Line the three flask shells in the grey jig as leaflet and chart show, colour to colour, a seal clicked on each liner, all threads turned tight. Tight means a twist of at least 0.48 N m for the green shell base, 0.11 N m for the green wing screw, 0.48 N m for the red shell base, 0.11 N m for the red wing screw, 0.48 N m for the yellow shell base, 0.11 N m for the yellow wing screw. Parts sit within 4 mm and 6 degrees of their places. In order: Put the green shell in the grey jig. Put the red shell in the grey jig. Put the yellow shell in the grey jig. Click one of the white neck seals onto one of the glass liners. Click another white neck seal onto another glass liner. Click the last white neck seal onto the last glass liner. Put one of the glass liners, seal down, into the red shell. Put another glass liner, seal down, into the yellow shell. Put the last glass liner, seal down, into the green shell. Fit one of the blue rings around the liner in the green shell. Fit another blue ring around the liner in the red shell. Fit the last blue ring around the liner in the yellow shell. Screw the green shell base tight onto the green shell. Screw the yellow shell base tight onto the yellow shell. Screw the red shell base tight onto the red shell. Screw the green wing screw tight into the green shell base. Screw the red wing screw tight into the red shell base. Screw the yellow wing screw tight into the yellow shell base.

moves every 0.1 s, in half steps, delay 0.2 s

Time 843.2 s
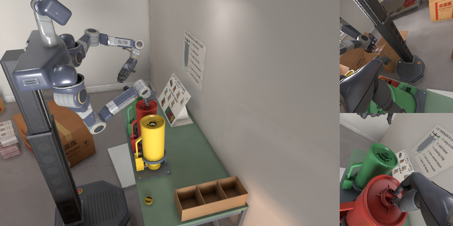C535 R469697557506599511530487595000t513542623i516555625m507545563r490543556l478542551e404685489 L428682617494600505550499586096t515536606i521370607m504369608r487369605l469375584e376616625

R491506493501606497500
R490506494500610500500
R489508497500614500500
R490508499497616499500
R491508501497614499500t509524489
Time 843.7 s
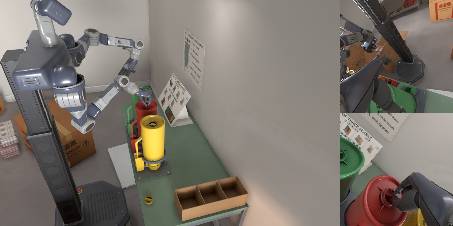C535 R467697555512599501596488526000t513542623i516555625m507545563r490543556l478542551e391682491 L428682617494600505551499586096t515536606i521370607m504369608r487369605l469375584e376616625

R494508501499608498500
R495508503499596498500
R497508502498588501500t508522490i504478489
R497506499498560501500t504510496i502490496
R498502497500526500500t500499500i499500500
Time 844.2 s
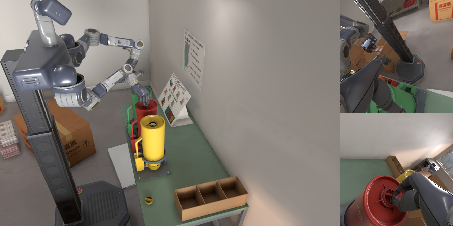C535 R465697556508599490573487433000t513542623i516556625m507545563r490543556l478542551e397661514 L429683617494600505551499586096t515536606i521370607m504369608r487369605l469375584e376616625

Rt500498500i499501500
R499498494t500497500i499502500
R497494495t501496500i500503499
R498490497t501491501i499506500m500500502r500499502l500499502
R506488499507482503500t501492501i499506500m500499507r500498506l500499503
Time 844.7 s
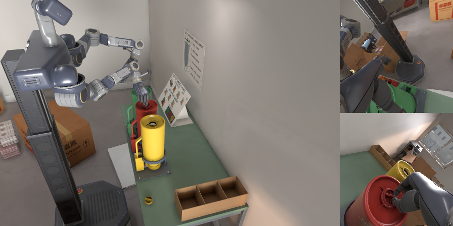C535 R464697556505599487552487416000t513540623i516558625m507545563r490543556l478542551e405653519 L429683617493600505551499586096t515536606i521370607m504369608r487369605l469375584e376616625

R515490502517456506500t501494501i499503501m500500506r500499504e458536481
R511492503516426507500t501497500m500500503r500497504l501499505e440560461
R503490498507400503500t501499500m499498504r500498504e440576443
R497492495502386499500i500499500m499498504
R497494495502382499500l500500502
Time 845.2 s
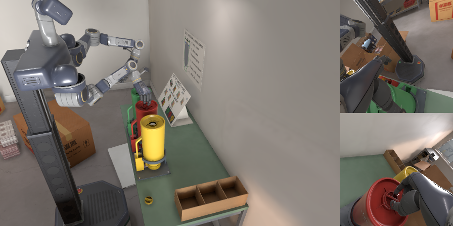C535 R466695558503600497576496436008t514531624i515564626m507544569r490541561l478540555e397660515 L429683617493600505551499586096t515536606i521370607m504369608r487369605l469375584e376616625

R500498496499384498500r500501502
R502500496499388498500i500498500m500502502l501499502
R501500497500388500500t501503499i501496499l501499501
R500498496503388501500t501510498i501489497m500501499r500501499l501500499e536518483
R500500496503388501500t500503499i500496499m500500501r501500500l500500499
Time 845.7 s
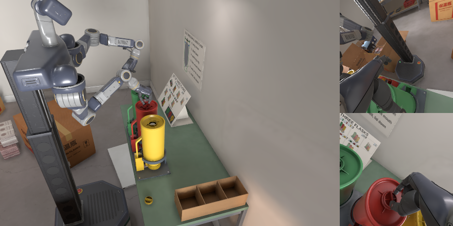C535 R466694557504600501593496537008t515530624i515564626m506542573r490540565l478539559e391679497 L429682617494600505551499586096t515536606i521370607m504369608r487369605l469375584e376616625

R500500496501386502500t501507498i501493498m500500499r500500498l500500498
R501502497501396502500t500495502i499506502m500500502r500500501l500500501
R501504497501416502500e559476528
R498506497501446502500t499495502m500500501
R498502497501478502500
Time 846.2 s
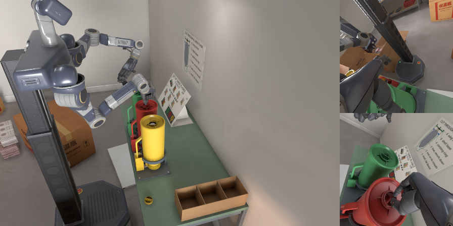C535 R467694557501600504516496599000t516537623i516555624m506543573r490540565l479539558e406680497 L429683617494600505551499586096t515536606i521370607m504369608r487369605l469375584e376616625

Ri500501500
hold
hold
R498508497500494500500
R498516497500492500500
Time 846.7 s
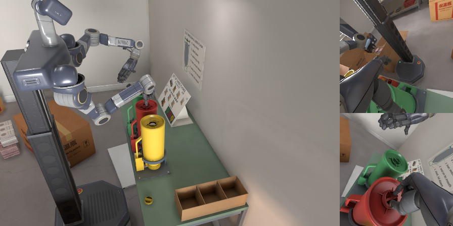C535 R466695557500600504492496600005t515532625i516561626m506544574r490541566l479539560e411678499 L429682617494600505551499586096t515536606i521370607m504369608r487369605l469375584e376616625

R498514497500520500500
R498506497500554500500
R495504496498586501500e438522474
R496504498498608501500
R499504498500614500500t502499500
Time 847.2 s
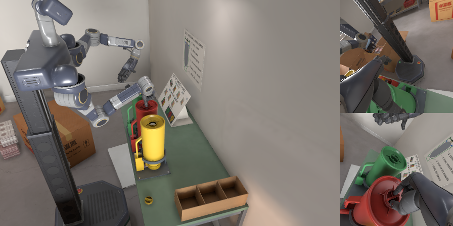C535 R466697557500600504507496600005t514532625i516562626m506544574r490541566l479539560e407680497 L429683617493600505551499586096t515536606i521370607m504369608r487369605l469375584e376616625

R499504498501614497500e441494498
R499504498499614498500
R497502499499612498500i499500500
R499502498499614498500
R499502498499618498500
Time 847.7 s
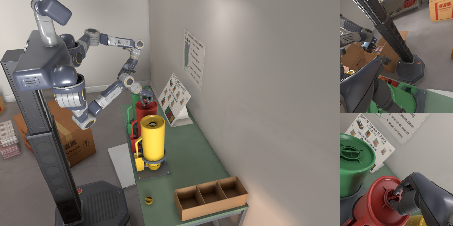C535 R466697557502600502589497545006t515532624i516562626m506544574r490541566l479539560e391680495 L429682617494600505551499586096t515536606i521370607m504369608r487369605l469375584e376616625

R499502498499620498500
R501502497498618497500
R501502497496602498500
R501500497497578499500t501497500i499502499
R501498495500530500500i500502500
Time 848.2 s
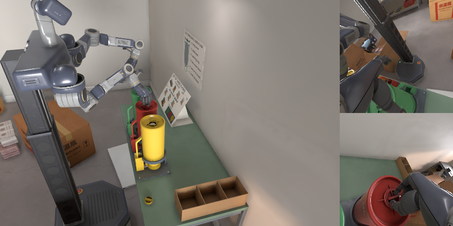C535 R466697558503600499581497442006t515532624i515562626m506544574r490541566l479539560e395663513 L429683617494600505551499586096t515536606i521370607m504369608r487369605l469375584e376616625

R500494496500480500500e479510492
R495490496500436500500
R495484496502406499500
R497484495502390499500t500501500
R500488496500386500500
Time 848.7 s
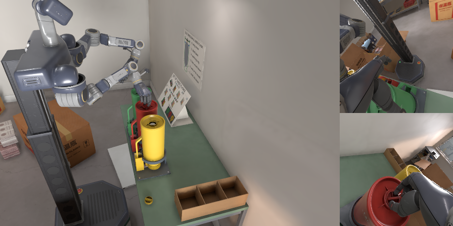C535 R466697558502600497575497434009t516529624i515563626m506544574r490541566l479539560e396660515 L429683617493600505551499586096t515536606i521370607m504369608r487369605l469375584e376616625

R501494495499386498500e485556439
R500498496501386497500t499500500
R500498496502388499500t499500500
R500498496500390500500
R500500496501388502500
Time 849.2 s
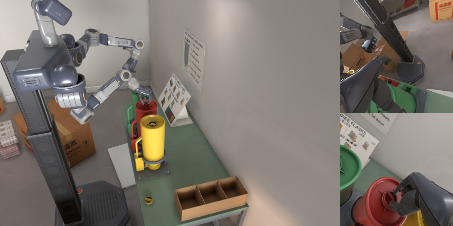C535 R466694557503600501594496534009t516530624i515563626m506544574r490541566l479539560e389677498 L429682617493600505551499586096t515536606i521370607m504369608r487369605l469375584e376616625

R501500497501386502500e568492520
R501500497501384502500t500502499i500496499
R499498498501382502500t501509498i501490497m500500498r500500498l500500498
R501498497502382503500t501510498m500500497r500500497l500500497e598454539
R501500497502382503500t500506499i500496499m500500497r500500497
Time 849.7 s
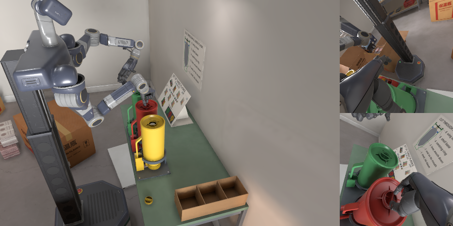C535 R466694557501600503516497599008t515530624i515563625m506544574r490541566l479539560e404679498 L429683617494600505551499586096t515536606i521370607m504369608r487369605l469375584e376616625

R500500496501396502500t500503500i500499500m500500497r500500497l500501498
R500502493499424503500t499494502i499507503m500500502r500500502l500500502
R500502493499456503500i499507502m500500502r500500502
R500500496500482500500
Rm500500502r500500502
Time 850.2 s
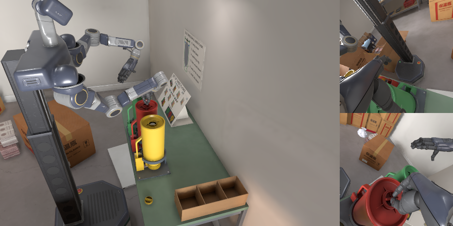C535 R466695557497600503428496569000t516537623i516556624m506544571r490540563l478540557e427667505 L429683617493600505551499586096t515536606i521370607m504369608r487369605l469375584e376616625

Rt500499500
hold
R499504498500504500500
R501512497500512500500
R501514497500534500500e472518496
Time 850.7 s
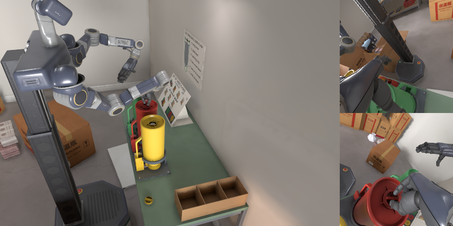C535 R466695557497600503422496563005t515532624i516562625m506544574r490540566l478539559e429666505 L429682617494600505551499586096t515536606i521370607m504369608r487369605l469375584e376616625

R499508498500568500500e443534490
R496502498500596500500e420548480
R495502496500610500500
R497504495500616500500e404546464
R498504497500618500500t501500500
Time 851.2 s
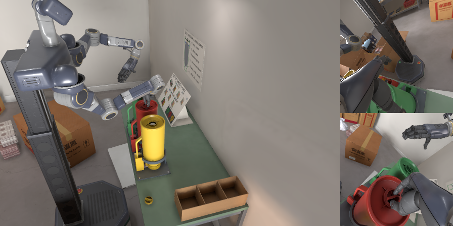C535 R467697558498600504460496591006t514532624i516562625m506544575r490540566l478539559e418673502 L429683617493600505551499586096t515536606i521370607m504369608r487369605l469375584e376616625

R498502497500616500500
R499502498499614498500t502500500e429508479
R499502498499614498500
R497502499499612498500
R499502498499614498500
